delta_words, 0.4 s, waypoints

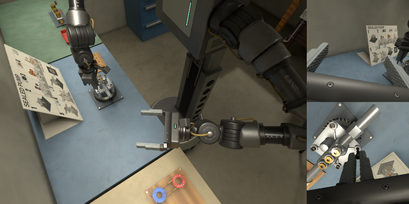R -271 717 547, 0 100 1, 2 1 -100, 9. L -30 564 256, -99 7 8, 8 5 100, 110. Base. Camera 868, 1 84 54, 100 -1 0

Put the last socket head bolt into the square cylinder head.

R down 8 tipaway 0 close 9 L right 0 B500500500
